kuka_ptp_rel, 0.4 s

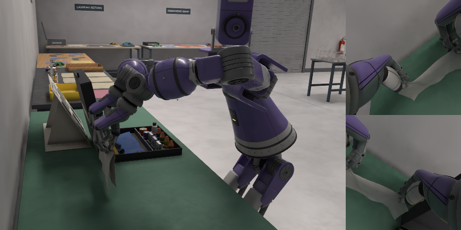R joints 114 13 -87 83 52 -82 75, 606 37 160, 1 0 -100, 100 -6 1, 0, tips 15 37 125, 24 50 125, 4 48 125, -10 43 56. L joints -38 136 53 96 76 -46 57, 612 202 160, 0 0 -100, -100 6 0, 0, tips 15 -39 123, 24 -50 125, 5 -49 124, -10 -43 56. Torso joints 433. Base. Camera 775 1207 556, -34 -90 -27, -94 34 3

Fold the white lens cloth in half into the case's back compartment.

R: PTP_REL {A1 1.87, A2 2.28, A3 1.61, A4 7.66, A5 1.90, A6 -4.37, A7 2.29}
L: PTP_REL {A1 5.16, A2 -3.68, A3 -0.58, A4 8.27, A5 -1.21, A6 -4.07, A7 3.88}
